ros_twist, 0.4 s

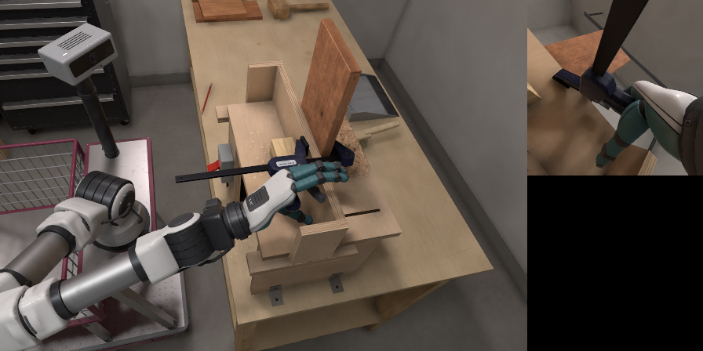R 711 -364 1346, 95 -9 -31, 33 27 90, 96, tips 15 -14 122, 20 108 123, 4 106 126, -13 107 121. Camera 494 -656 1866, 20 55 -81, 97 -22 9

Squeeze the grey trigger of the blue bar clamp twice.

twist: {linear: {x: -0.015, y: 0.002, z: 0.007}, angular: {x: 0.00, y: 0.00, z: 0.00}}
gripper: {position: 0.096}
thumb: {thumb_x: 0.001, thumb_y: 0.003, thumb_z: 0.002}
index: {index_x: 0.000, index_y: 0.000, index_z: 0.000}
middle: {middle_x: 0.000, middle_y: 0.000, middle_z: 0.000}
ring: {ring_x: 0.000, ring_y: 0.000, ring_z: 0.000}
